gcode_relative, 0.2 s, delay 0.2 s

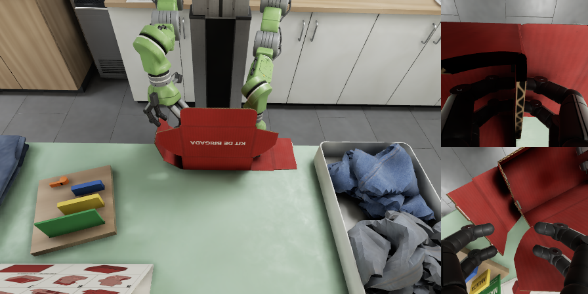R 558 -159 961, 18 9 -98, 42 89 16, 52, tips 18 -34 133, 18 34 132, -18 34 133, -18 -34 133. L 547 102 803, 24 -1 -97, 1 100 -1, 0, tips 19 8 128, 18 -5 128, -18 -7 130, -18 8 131. Base. Camera 1146 -26 1590, -62 3 -78, 1 100 3

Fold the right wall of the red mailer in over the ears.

T1 G91 G1 X-7.5 Y-33.0 Z-1.6 A-2.8 B1.1 C7.6 S54.8
T1 M100 (middle) 0.0 0.5 0.9
